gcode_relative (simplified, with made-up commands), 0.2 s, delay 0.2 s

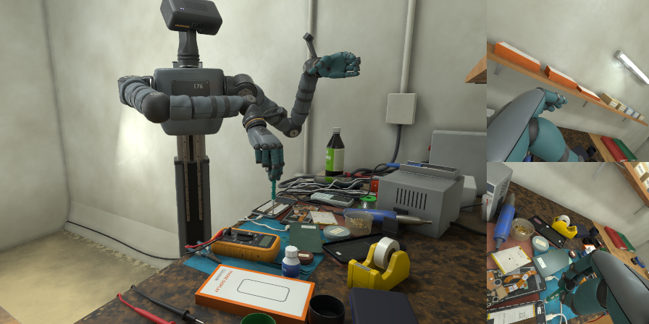R 390 197 123, 13 4 -99, 98 17 13, 1, tips 13 39 124, 25 55 126, 6 54 125, -10 43 56, -22 41 51. L 322 388 411, 79 -56 -24, -61 -76 -23, 96, tips 15 12 123, 21 -106 124, 4 -106 125, -13 -107 122, -28 -104 102. Camera 1174 -46 342, -96 20 -22, 20 98 -1

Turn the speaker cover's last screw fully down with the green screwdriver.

T1 G91 G1 X0.3 Y-0.7 Z0.0 A0.0 B0.0 C0.0 S0.0
T1 M100 (thumb) 0.3 -2.1 0.5
T1 M100 (little) -0.4 0.0 1.1
T2 G91 G1 X0.4 Y-1.0 Z0.2
